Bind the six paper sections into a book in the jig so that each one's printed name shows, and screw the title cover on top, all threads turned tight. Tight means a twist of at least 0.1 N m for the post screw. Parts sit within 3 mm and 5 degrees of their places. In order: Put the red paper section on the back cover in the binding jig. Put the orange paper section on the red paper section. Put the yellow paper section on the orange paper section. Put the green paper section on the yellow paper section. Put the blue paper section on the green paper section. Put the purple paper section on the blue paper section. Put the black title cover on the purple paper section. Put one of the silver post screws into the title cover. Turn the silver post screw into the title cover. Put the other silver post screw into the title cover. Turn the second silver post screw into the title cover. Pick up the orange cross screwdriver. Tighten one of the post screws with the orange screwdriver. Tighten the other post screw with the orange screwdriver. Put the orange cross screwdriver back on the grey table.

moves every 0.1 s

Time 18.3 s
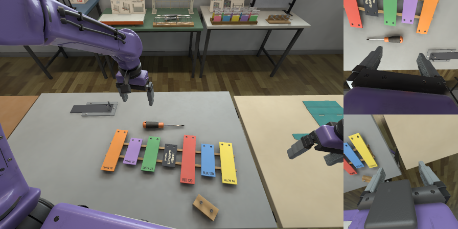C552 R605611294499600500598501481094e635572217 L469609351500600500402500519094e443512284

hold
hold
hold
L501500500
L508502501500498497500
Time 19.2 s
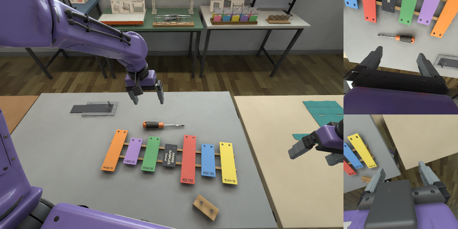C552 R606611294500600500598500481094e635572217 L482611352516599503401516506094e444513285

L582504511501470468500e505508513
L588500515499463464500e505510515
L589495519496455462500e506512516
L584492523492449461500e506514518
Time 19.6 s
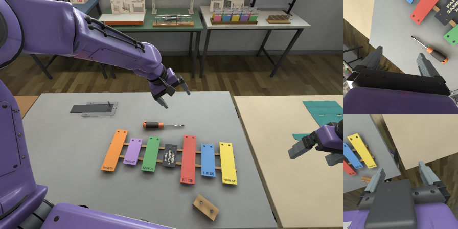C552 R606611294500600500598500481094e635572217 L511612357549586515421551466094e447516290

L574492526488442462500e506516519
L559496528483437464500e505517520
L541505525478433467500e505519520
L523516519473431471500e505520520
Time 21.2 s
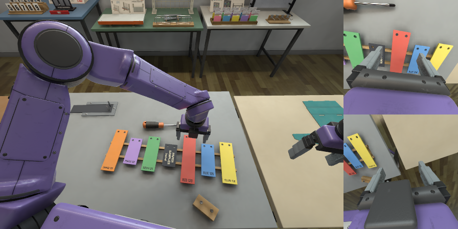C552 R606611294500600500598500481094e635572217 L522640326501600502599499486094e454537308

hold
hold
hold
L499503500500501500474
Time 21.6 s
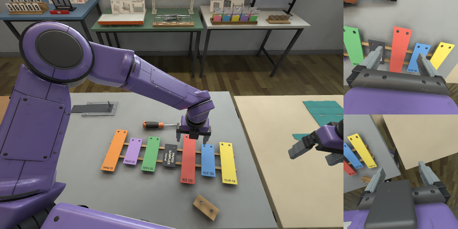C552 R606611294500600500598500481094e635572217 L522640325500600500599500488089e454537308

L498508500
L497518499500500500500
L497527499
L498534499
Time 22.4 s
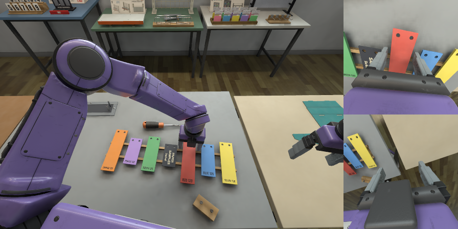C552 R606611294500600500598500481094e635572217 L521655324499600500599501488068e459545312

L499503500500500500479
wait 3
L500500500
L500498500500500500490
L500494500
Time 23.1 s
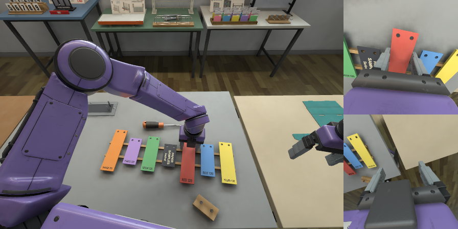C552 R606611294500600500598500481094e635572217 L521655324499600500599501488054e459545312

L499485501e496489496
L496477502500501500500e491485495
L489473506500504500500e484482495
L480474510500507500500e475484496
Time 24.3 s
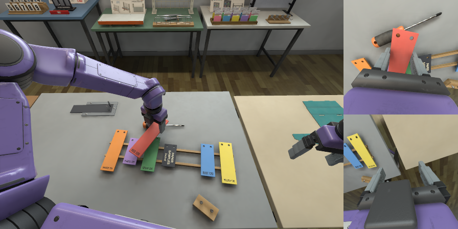C552 R606611294500600500598500481094e635572217 L481644344500600500583499444054e424540308

L422500538500527501500
L423500538500527500500
L422500538500527500500
L422500538500527501500
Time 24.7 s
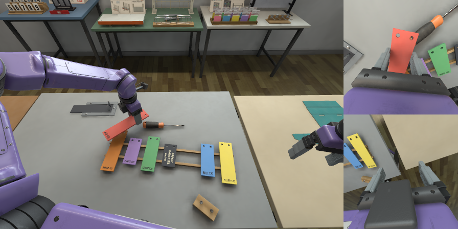C552 R606611294500600500598500481094e635572217 L456644357501600499561499421054e409543304

L422500539500527501500
L422500539500527501500
L423500538500527501500
L424499538500526500500
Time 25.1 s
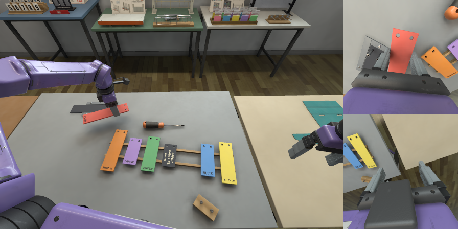C552 R606611294500600500598500481094e635572217 L430644370500600499534499406054e401549302

L429500535500525500500
L435501532501522500500
L448503526501518501500
L461504520501514501500
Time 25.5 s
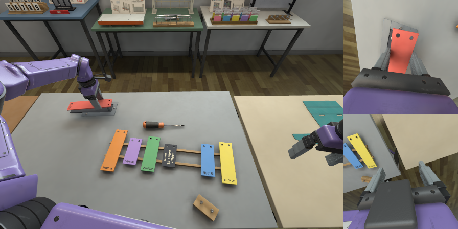C552 R606611294500600500598500481094e635572217 L410644379501600499511499401054e400557304

L476504513501509501500
L487503508
L495501504500502500500
L499501501500501500500
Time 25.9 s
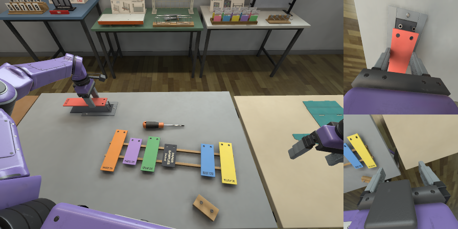C552 R606611294500600500598500481094e635572217 L402646384500600500501500400054e401560306

L500500500
hold
hold
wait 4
L502500500
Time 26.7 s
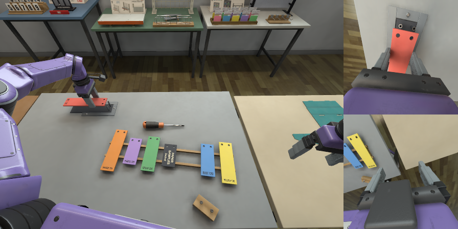C552 R606611294500600500598500481094e635572217 L402646384500600500500500400054e401560306

L504500500
L508500499500499500500
L511501498
L511501498500498500500
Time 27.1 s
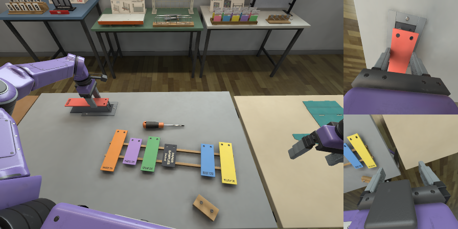C552 R606611294500600500598500481094e635572217 L404646383500600500501500400054e401560306

L509502498
L505502499
hold
L501503500
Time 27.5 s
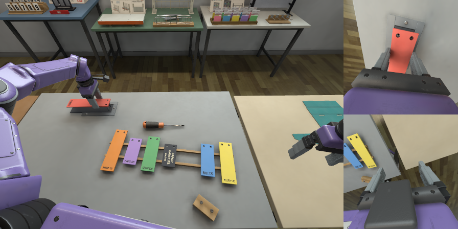C552 R606611294500600500598500481094e635572217 L406647383500600500502500400054e402560306

L500503500
L500503500
L500502500
hold
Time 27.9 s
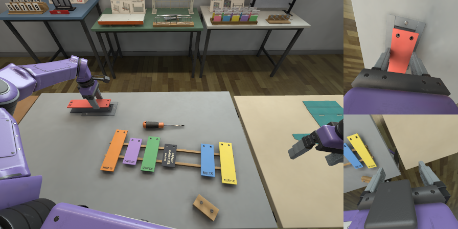C552 R606611294500600500598500481094e635572217 L406648383500600500502500400054e402560306

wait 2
L500502500
L500505500
L500510500
L500515499
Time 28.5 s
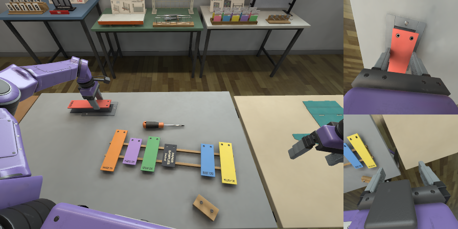C552 R606611294500600500598500481094e635572217 L406649383500600500502500400054e402561306

L500519499
L501520500e506507505
L501516500e505506504
L501511500
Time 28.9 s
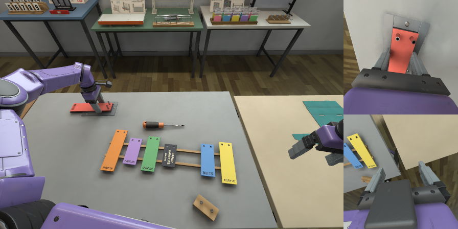C552 R606611294500600500598500481094e635572217 L407656383500600500502500400054e404564308

hold
L499502500500500500514
hold
hold
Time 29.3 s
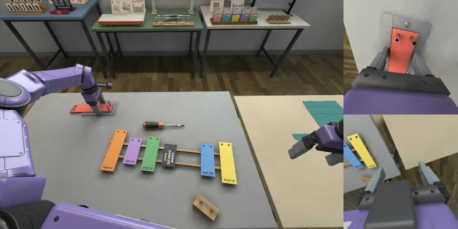C552 R606611294500600500598500481094e635572217 L406657383500600500502500400068e404564308

hold
L500500500
L500496500
L501490500
L501478499
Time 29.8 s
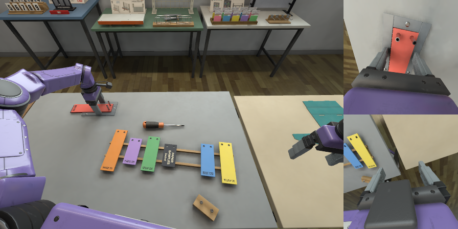C552 R606611294500600500598500481094e635572217 L406656383500600500502500400068e404564308

L503468495500497501500
L512463482500486501500
L523465467500473500500
L534475451500460500500
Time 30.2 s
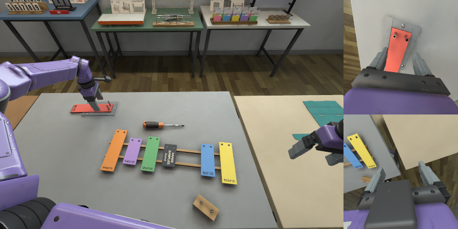C552 R606611294500600500598500481094e635572217 L409645379499600500515500401068e399555303

L540486441500453500500
L543495436500449500500e482474469
L544499434499448500500
L545501434499447500500
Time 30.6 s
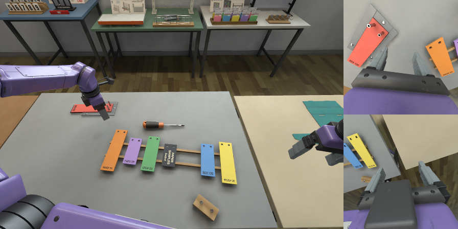C552 R606611294500600500598500481094e635572217 L423641359499600501564501423068e393546292

L544502435499447500500
L542504438500450500500
L537506445500456499500
L527507459500468499500
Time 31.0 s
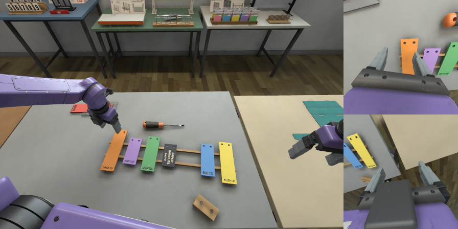C552 R606611294500600500598500481094e635572217 L437642339499600500595501470068e390542286

L516507475499480499500
L507506489
L503504496
hold
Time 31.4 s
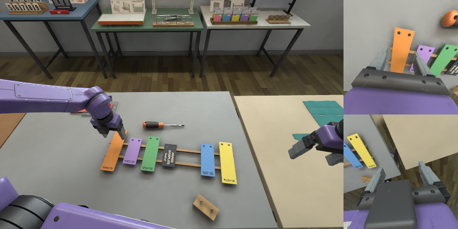C552 R606611294500600500598500481094e635572217 L441644333500600500599500487068e390542286

L500500500500500500500
L500500500
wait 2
L500502500
L500505500
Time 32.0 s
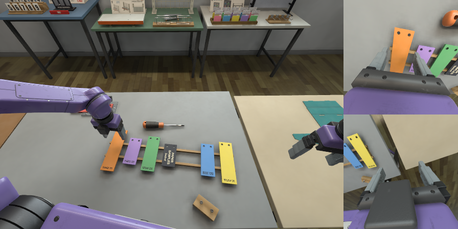C552 R606611294500600500598500481094e635572217 L441645333500600500599500487068e390542286

L500511500
L500518500
L500523500
L500524500
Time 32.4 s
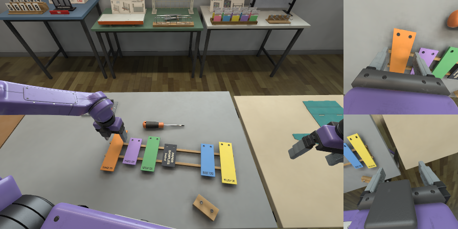C552 R606611294500600500598500481094e635572217 L441651333500600499599500487068e391544289

L500519500
L500512500
L500506500
L500502500500500500479
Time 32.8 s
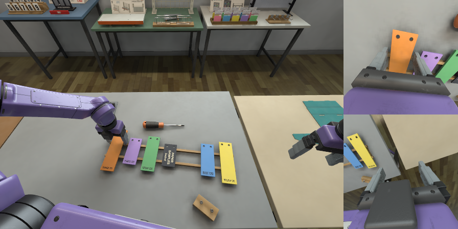C552 R606611294500600500598500481094e635572217 L441655333500600500599500487067e392546291

hold
hold
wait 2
L500497500500499500490
L499492501500500500500
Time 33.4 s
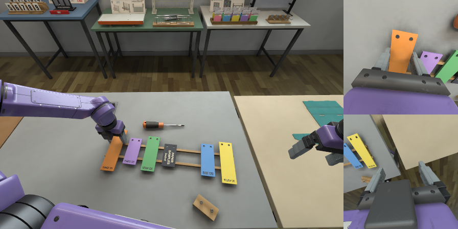C552 R606611294500600500598500481094e635572217 L441655333500600499599500488054e392546291

L496484505500504500500
L490477513500511500500
L477473530500525500500
L464474547500538500500
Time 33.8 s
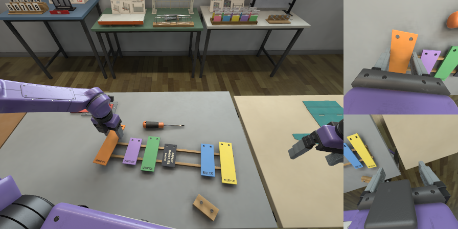C552 R606611294500600500598500481094e635572218 L436647338500600500596500472054e390544289

L453481561500549500500
L448490568500555500500
L445497570500558500500
L445501570500558500500
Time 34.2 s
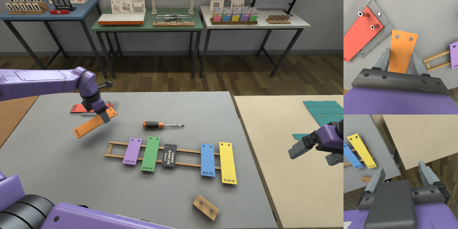C552 R606611294500600500598500481094e635572217 L420644360500600499562499422054e392547292

L447503569501557500500
L450505564501554500500
L461506550501542500500
L474505534501529500500
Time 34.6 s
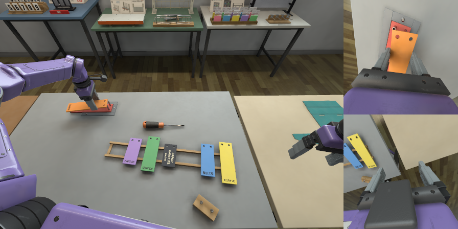C552 R606611294500600500598500481094e635572217 L404645380501600499511499401054e398556302

L487503518501515501500
L495501508501507501500
hold
L500500500
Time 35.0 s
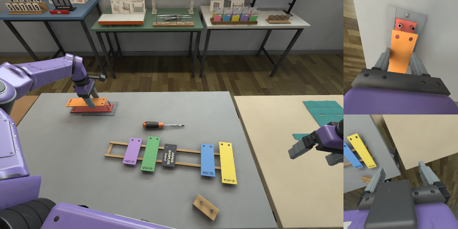C552 R606611294500600500598500481094e635572217 L402646383500600500501500400054e401559305

hold
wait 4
L502500500
L504500500
L509500500
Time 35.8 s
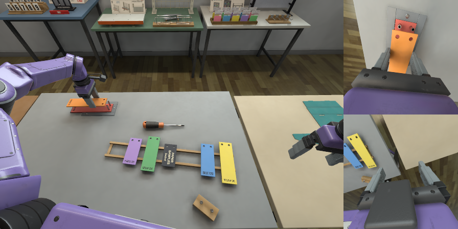C552 R606611294500600500598500481094e635572217 L403646383500600500501500400054e401559305

L513501499
L513501499
L510502500500501500500
L506502500
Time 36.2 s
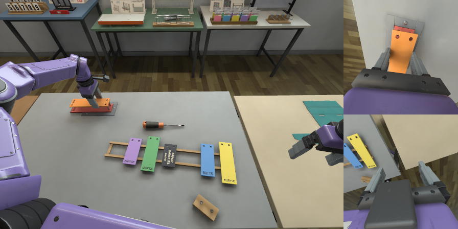C552 R606611294500600500598500481094e635572217 L406646383500600500501500400054e402559306

L503502500
L501503500
L500503500
L500503500
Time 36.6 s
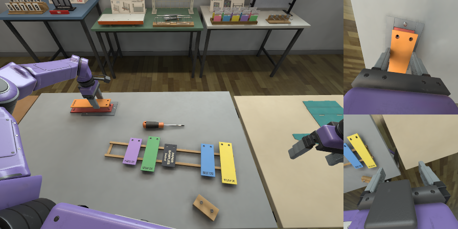C552 R606611294500600500598500481094e635572217 L407647383500600500500500400054e402559306

L500502500
hold
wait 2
L500502500
L500504500
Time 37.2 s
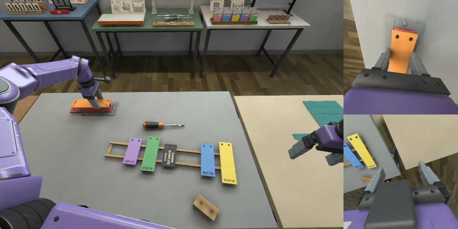C552 R606611294500600500598500481094e635572217 L407648383500600500500500400054e402560306

L500509500
L500512500
L500516499
L500516499
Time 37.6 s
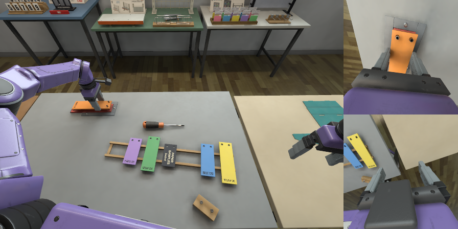C552 R606611294500600500598500481094e635572217 L407652383500600500500500400054e403562307

L500513500
L500509500
hold
hold
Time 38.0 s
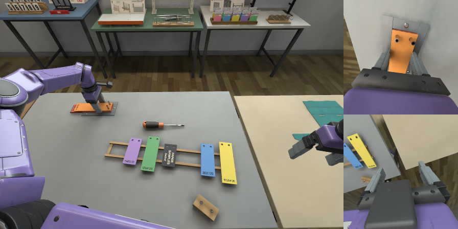C552 R606611294500600500598500481094e635572217 L407655383500600500500500400054e403564308

hold
hold
L500500500500500500514
hold
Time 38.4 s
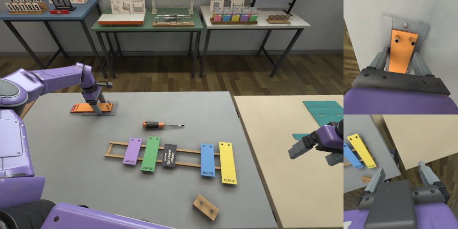C552 R606611294500600500598500481094e635572217 L407655383500600500500500400068e403564308

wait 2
L500498500
L500494500
L500485500
L500475500
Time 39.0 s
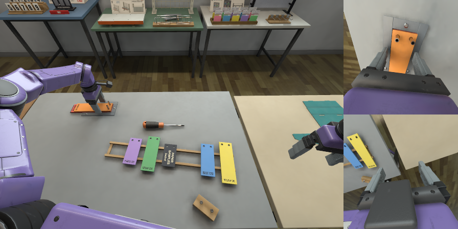C552 R606611294500600500598500481094e635572217 L407654383500600500500500400068e403563307

L502468499500499500500e498480494
L506467497500498500500
L514473494500496500500
L523483490500494500500
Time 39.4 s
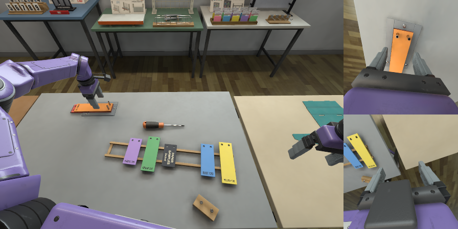C552 R606611294500600500598500481094e635572217 L409644382500600500502500400068e402556305

L535492484500491500500
L548498478499487500500
L561500473500484500500
L571500469500481500500
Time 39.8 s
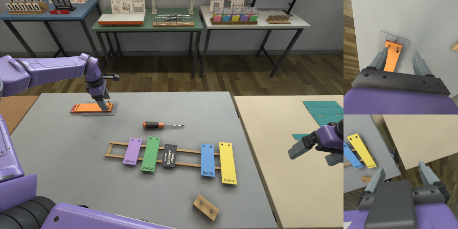C552 R606611294500600500598500481094e635572217 L423642376500600500515500401068e402551303

L578500466500479500500e517480502
L581500463500478500500e524480505
L582500463500477499500e529481508
L582500462500477499500
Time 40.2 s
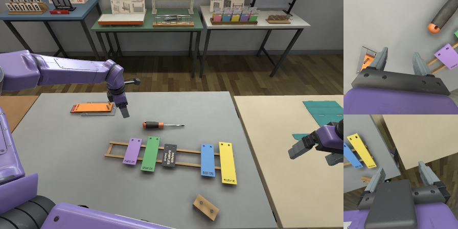C552 R606611294500600500598500481094e635572217 L449642365499600500538501408068e409544305

L583499463500477499500
L583500463499478499500
L583500463499478499500
L583500463500478499500e553493510
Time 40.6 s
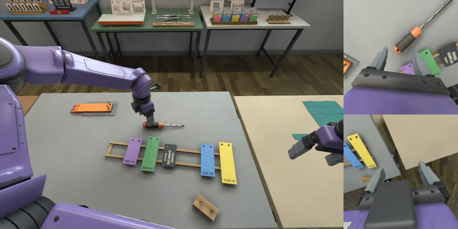C552 R606611294500600500598500481094e635572217 L476642353499600500561500420068e422541309

L583500463500477500500
L583500462500477500500
L584500463500477499500
L584500463500477499500
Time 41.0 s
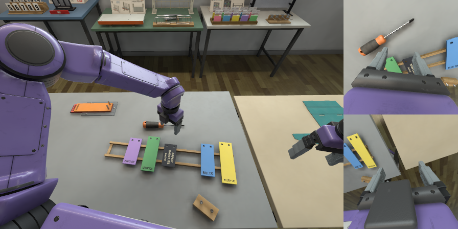C552 R606611294500600500598500481094e635572217 L503642340499600500579501439068e442539311

L583500463500477499500e565506496
L583500463500478499500e567508491
L582500464500478499500e566510486
L580500465500479499500
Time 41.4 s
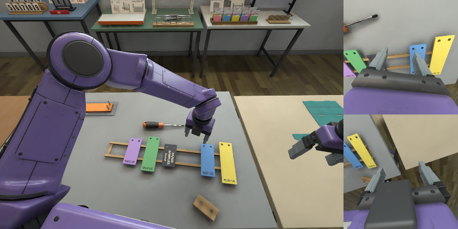C552 R606611294500600500598500481094e635572217 L531642328499600500592501461068e464541308

L574500468500480499500
L565500471500483499500e547522484
L552501478501486499500e535524489
L539502484501489499500e524525495
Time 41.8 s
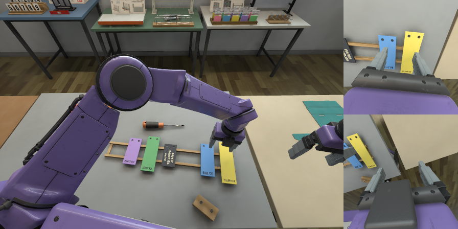C552 R605611294500600500598500481094e635572217 L553642318499600500598501480068e481548303

L526505490500492499500e514522499
L515507494e507518502
L507507497e503513503
L502505499e499509504
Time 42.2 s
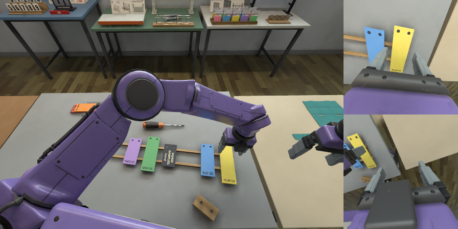C552 R606611294500600500598500481094e635572217 L560645315500600499599500487068e485555303

Le498507504
L500501500
hold
hold
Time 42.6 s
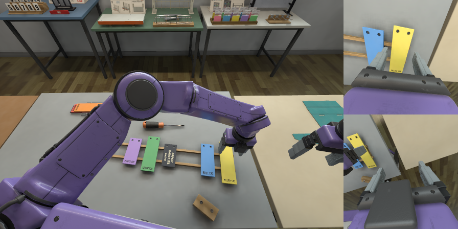C552 R606611294500600500598500481094e635572217 L560645315500600499599500487068e484556304

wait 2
L499502501
L499505502e499506503
L499512503e498513505
L499518503500499500500e498520507
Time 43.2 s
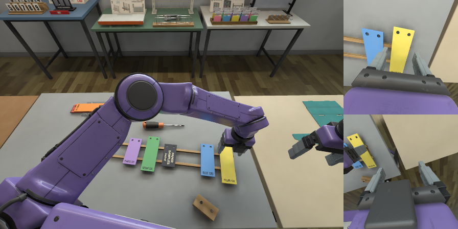C552 R606611294500600500598500481094e635572217 L560647315500600500599500487068e484558305

L499522502e498524507
L499523501e499522505
L499518501
L499513500
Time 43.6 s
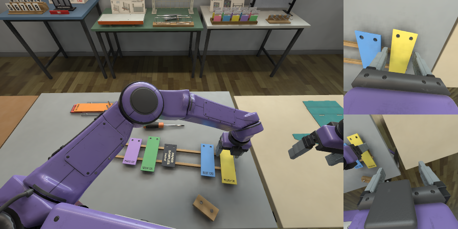C552 R606611294500600500598500481094e635572217 L560654316500600499599500488068e483565306

hold
L500503500500500500479
L500500500
hold
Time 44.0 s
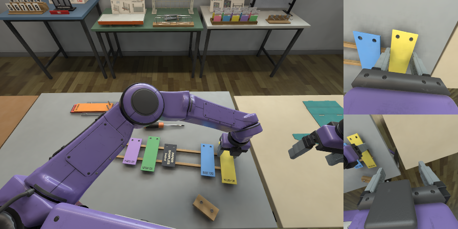C552 R606611294500600500598500481094e635572217 L560655316500600500599500488054e484566306

hold
L500500500
L500497500
L500493500500500500490
L499484501
L497476501500501500500
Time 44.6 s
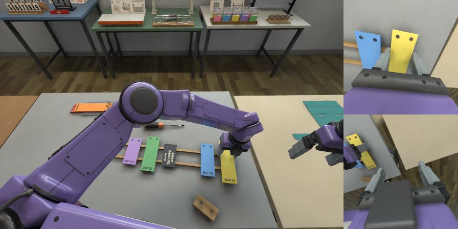C552 R606611294500600500598500481094e635572217 L560653316500600500599500488054e483565306

L491472503500503500500
L484474506500505500500
L471482512500507500500
L460490517500510500500
